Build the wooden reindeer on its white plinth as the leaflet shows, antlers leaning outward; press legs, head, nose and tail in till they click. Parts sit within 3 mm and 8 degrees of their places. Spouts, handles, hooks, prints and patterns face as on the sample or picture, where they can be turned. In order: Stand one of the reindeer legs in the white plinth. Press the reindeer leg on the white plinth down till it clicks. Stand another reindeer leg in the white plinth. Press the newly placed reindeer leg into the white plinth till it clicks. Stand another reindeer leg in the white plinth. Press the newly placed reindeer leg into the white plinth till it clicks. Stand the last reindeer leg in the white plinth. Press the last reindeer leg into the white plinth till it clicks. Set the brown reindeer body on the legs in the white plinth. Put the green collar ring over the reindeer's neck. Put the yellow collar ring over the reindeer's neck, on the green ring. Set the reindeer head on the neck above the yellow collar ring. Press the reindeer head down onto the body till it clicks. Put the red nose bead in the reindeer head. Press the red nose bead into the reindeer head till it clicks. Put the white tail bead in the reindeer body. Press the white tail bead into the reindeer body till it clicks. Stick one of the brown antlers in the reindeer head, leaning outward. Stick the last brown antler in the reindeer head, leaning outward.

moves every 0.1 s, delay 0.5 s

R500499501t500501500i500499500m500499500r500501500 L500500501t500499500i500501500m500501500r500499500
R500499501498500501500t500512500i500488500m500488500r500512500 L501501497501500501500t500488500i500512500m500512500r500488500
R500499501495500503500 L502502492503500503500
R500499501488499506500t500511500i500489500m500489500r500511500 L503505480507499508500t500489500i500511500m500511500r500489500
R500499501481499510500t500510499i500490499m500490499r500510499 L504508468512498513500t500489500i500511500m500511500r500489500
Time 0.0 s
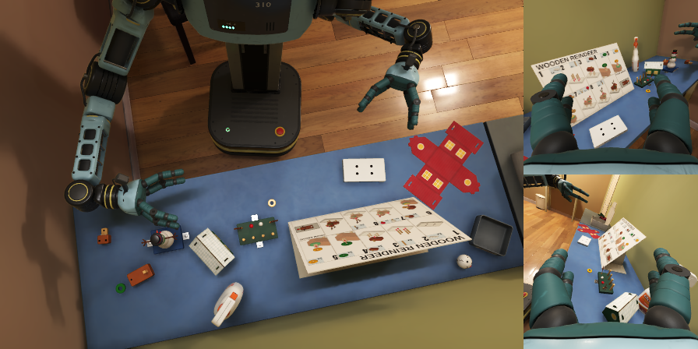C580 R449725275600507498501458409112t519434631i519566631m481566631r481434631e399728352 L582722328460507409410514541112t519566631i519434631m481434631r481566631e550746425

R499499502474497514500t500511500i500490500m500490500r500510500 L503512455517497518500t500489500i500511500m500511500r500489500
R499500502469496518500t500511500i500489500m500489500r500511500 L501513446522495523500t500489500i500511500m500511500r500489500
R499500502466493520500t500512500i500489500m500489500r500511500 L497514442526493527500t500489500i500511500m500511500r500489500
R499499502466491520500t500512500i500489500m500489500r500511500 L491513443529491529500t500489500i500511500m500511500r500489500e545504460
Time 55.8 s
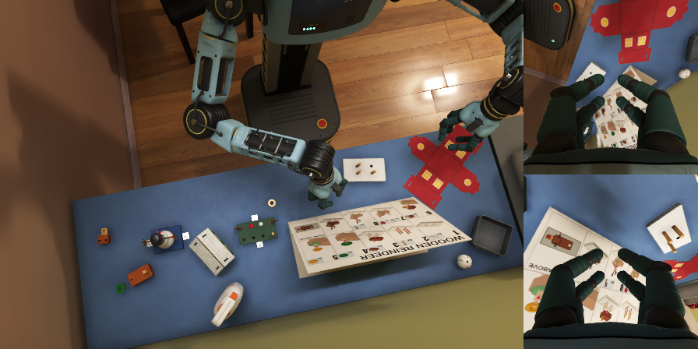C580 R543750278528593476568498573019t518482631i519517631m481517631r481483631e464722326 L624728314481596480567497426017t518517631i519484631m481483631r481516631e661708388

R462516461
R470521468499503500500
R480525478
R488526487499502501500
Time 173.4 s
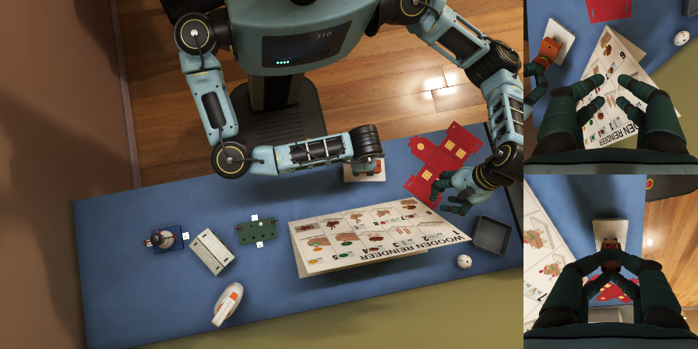C580 R573756303523597500499500600000t519495630i519506631m481506630r481495630e485710297 L615727275482596480567497426017t518517631i519484631m481483631r481516631e642707352

hold
R500501501500500500500
R500501501500500502500
R501502502500500504500
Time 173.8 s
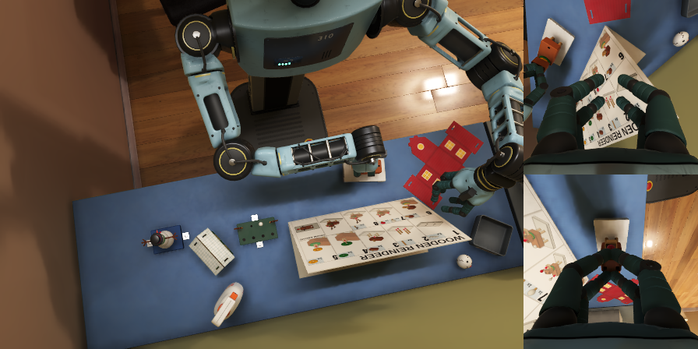C580 R574755303522598500499500600000t519495631i519506631m481506631r481494631e486709297 L616727274481596480567497426017t518517631i519484631m481483631r481516631e642707353

R501504502500500507500
R501505502500500509500
R501505502500500511500
R501504502500500510500
R500503502500500507500
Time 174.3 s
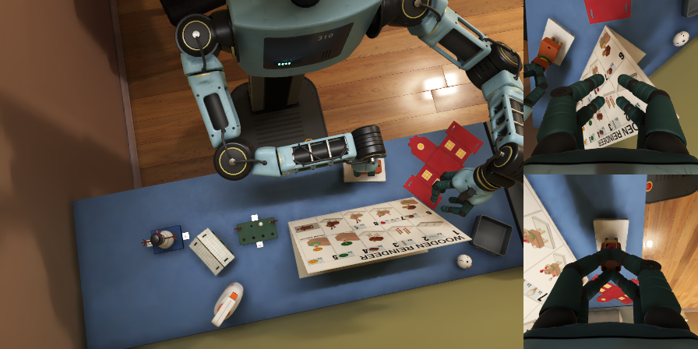C580 R574755303521598500499500600000t519495631i519506631m481506631r481494631e486709297 L616727274481596480567497426017t518517631i519484631m481483631r481516631e642707353

R499502501t500507497i500489495m500490496r500510496
Rt500508496i500488494m500489495r500512495
Rt500509496i500487493m500488494r500513494
Rt500510495i500485492m500486493r500514493
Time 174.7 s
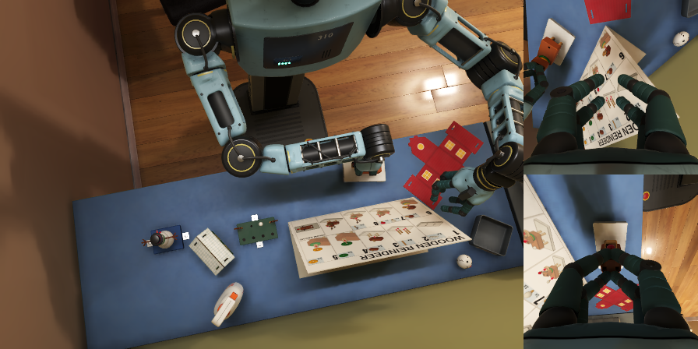C580 R575755303512599500499500600000t519495631i519506631m481506631r481494631e492707298 L616727274481596480567497426017t518517631i519484631m481483631r481516631e642707353

Ri500484492m500485493r500515493
Rt500511495i500483491m500484492r500516492
Rt500510495i500484492m500485492
R499501501t500503497i500492495m500493496r500508496
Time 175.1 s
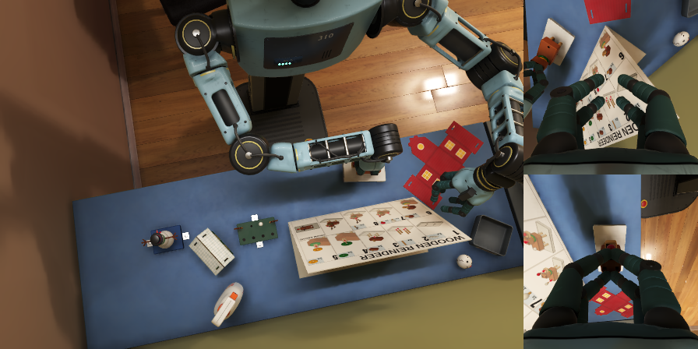C580 R575755304507600500499500600000t519496631i519506631m481505631r481494631e495706299 L616727274481596480567497426017t518517631i519484631m481483631r481516631e642707353

Rt500492500i500504499m500506500r500495500
Rt500487501i500511500m500512501r500488501
R498500500t500488501i500511501m500512501r500488501 L499499501
R498498500i500509501m500511501r500488501
R498495500m500509501r500490501
R499489501r500493501
R497483500m500501500r500499500
R493478498499502500500m500499500r500502500
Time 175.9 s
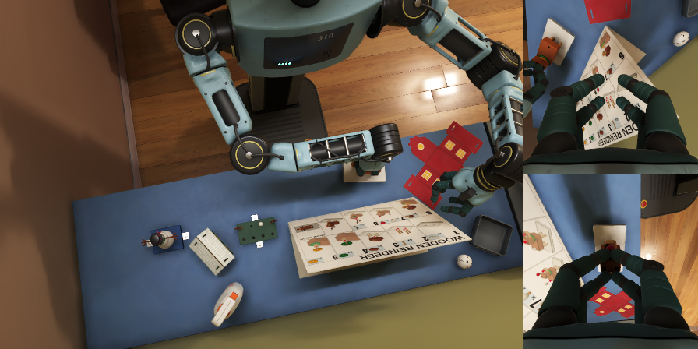C580 R575755304506600500499500600004t519489631i519509630m481508630r481492630e495706299 L616727274481596480567497426017t518517631i519484631m481483631r481516631e642707353

R487478494499506500500
R476482488498510500500
R466489482498514499500
R456497477498518498500
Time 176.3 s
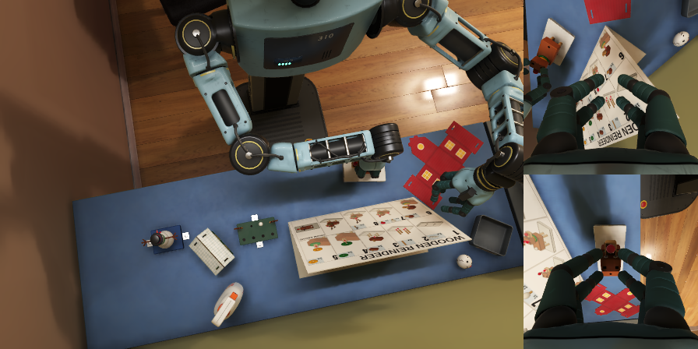C580 R575754304506600500499500600020t519482631i519518631m481519631r481480631e495705299 L616727274481596480567497426017t518517631i519484631m481483631r481516631e642707353

R449503474497521498500
R445506472497523498500
R443508471497523498500
R443510471497523497500
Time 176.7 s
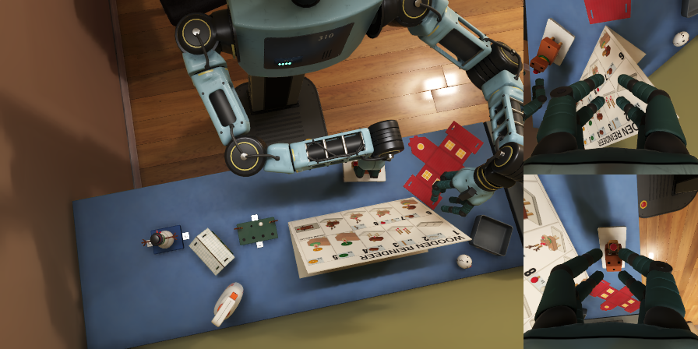C580 R570746301506600498506502600020t519482631i519518631m481519631r481482631e489703296 L616727274481596480567497426017t518517631i519484631m481483631r481516631e642707353

R443511471497523497500e442504504
R444512470497524497500
R445513470498523497500
R447515469498523496500
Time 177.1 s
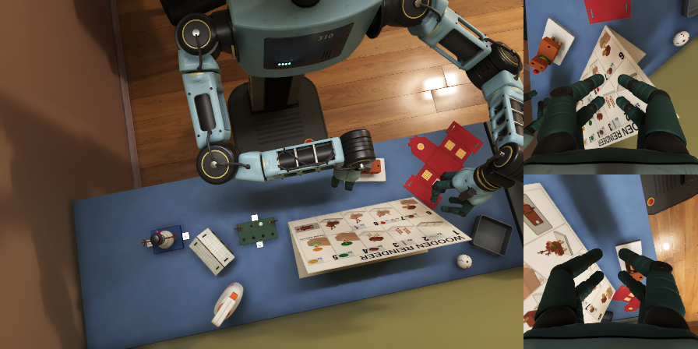C580 R555747293508599493527504596020t519482631i519518631m481519631r481482631e475705293 L616727274481596480567497426017t518517631i519484631m481483631r481516631e642707353

R448517468497523495500
R450519467497523495500
R454521466497522495500
R459524467498521495500
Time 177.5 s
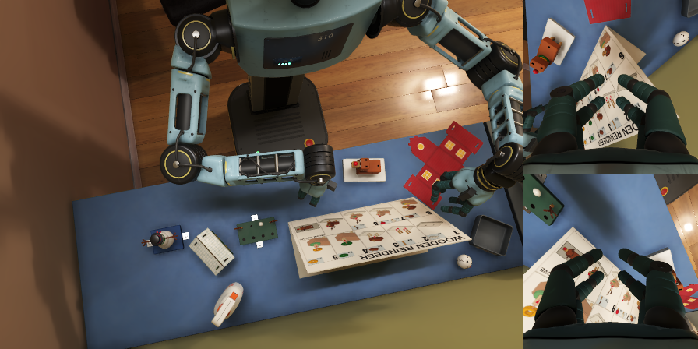C580 R536750282510599487553506585020t519482631i519518631m481519631r481482631e455707294 L616727274481596480567497426017t518517631i519484631m481483631r481516631e642707353

R465526471498518496500
R474527477498514497500
R482525484498510498500
R490520491
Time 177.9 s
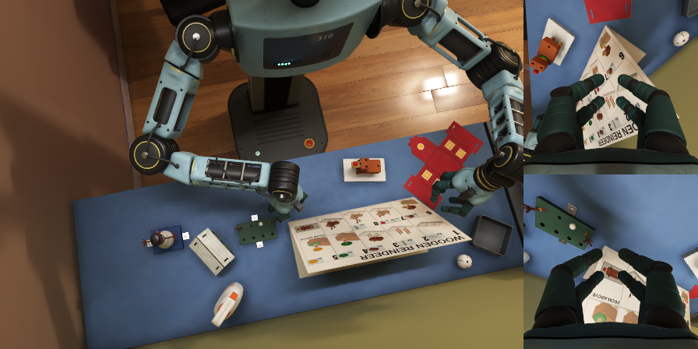C580 R518756271511598482574504567020t519482631i519518631m481519631r481482631e438709300 L616727274481596480567497426017t518517631i519484631m481483631r481516631e642707353

R496514497499503499500
R499507500
hold
hold
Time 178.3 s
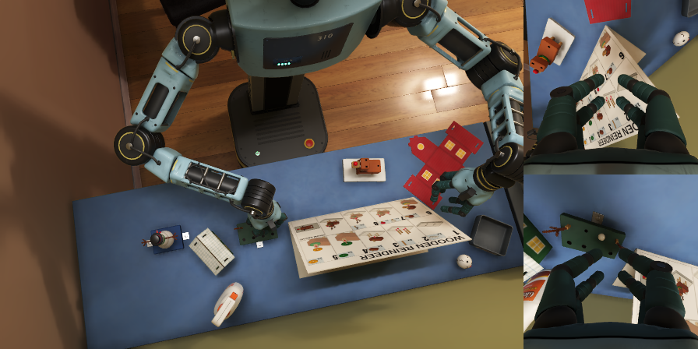C580 R504766259512597477588501547020t519482631i519518631m481519631r481482631e429711306 L616727274481596480567497426017t518517631i519484631m481483631r481516631e642707353

hold
hold
hold
hold
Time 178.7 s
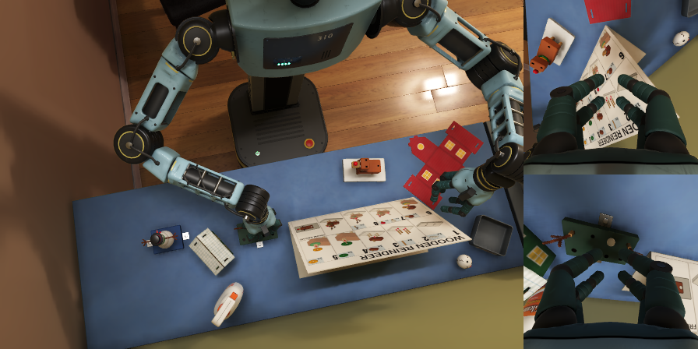C580 R503771258512596476590500543020t519482631i519518631m481519631r481482631e429712307 L616727274481596480567497426017t518517631i519484631m481483631r481516631e642707353

R500502501
R500504500
R500507500
R500509500
R500511500
R500510501
R500508501
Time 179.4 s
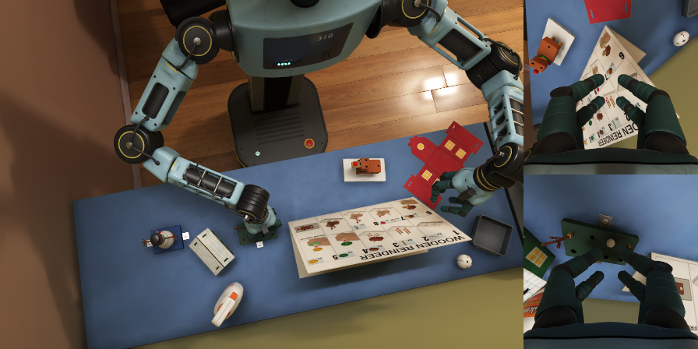C580 R503771258512596476590500544020t519482631i519518631m481519631r481482631e429712307 L616727274481596480567497426017t518517631i519484631m481483631r481516631e642707353

R500505501
hold
hold
R499500501
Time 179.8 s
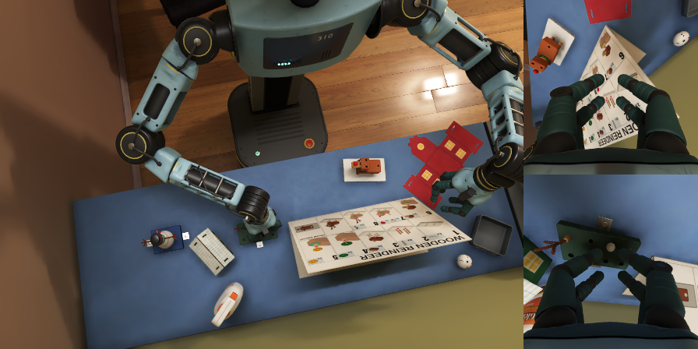C580 R503775258512596476590500544020t519482631i519518631m481519631r481482631e430714307 L616727274481596480567497426017t518517631i519484631m481483631r481516631e642707353

hold
hold
hold
hold
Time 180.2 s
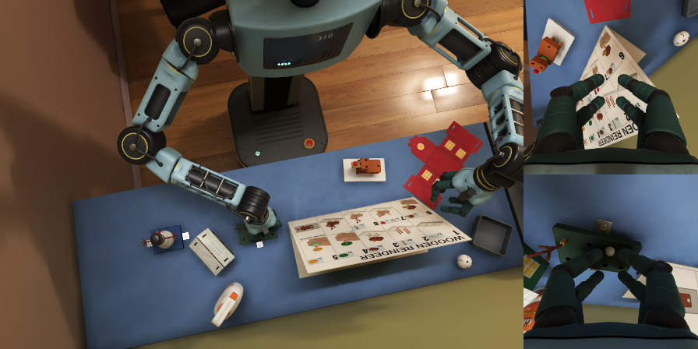C580 R503776258512596476590500544020t519482631i519518631m481519631r481482631e430714307 L616727274481596480567497426017t518517631i519484631m481483631r481516631e642707353

Rt500505500i500495500m500495500r500505500
R499501500501499500500
Rt500505500i500495500m500495500r500505500
Rt500505500i500494500m500495500r500505500
Rt500505500i500494500m500495500r500505500
Rt500505500m500495500r500505500
Rt500500499i500499500m500495500r500505500
Rt500500499m500495500r500505500
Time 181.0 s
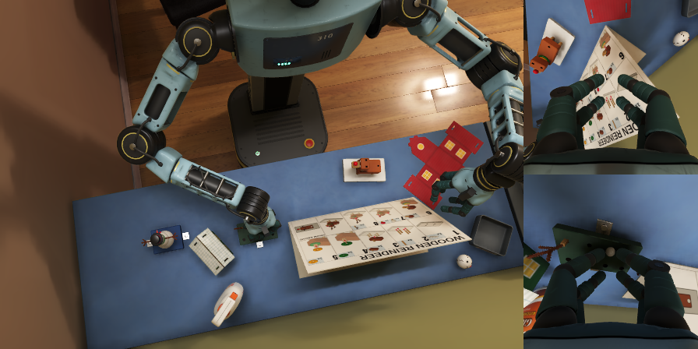C580 R503776258512596476590500544012t519486631i519514631m481514631r481486631e430714307 L616727274481596480567497426017t518517631i519484631m481483631r481516631e642707353

Rt500503499i500496498m500498499r500502499
Rt500507499i500493498m500496498r500504498
hold
Rt500505498
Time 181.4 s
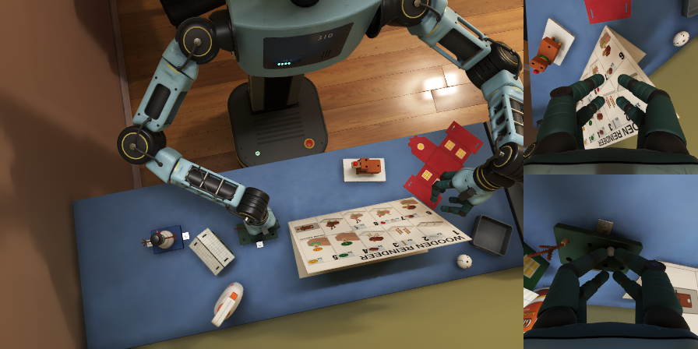C580 R503776258512597477590500544007t519489632i519512632m481509631r481491631e430714307 L616727274481596480567497426017t518517631i519484631m481483631r481516631e642707353

Ri500492497
hold
hold
hold
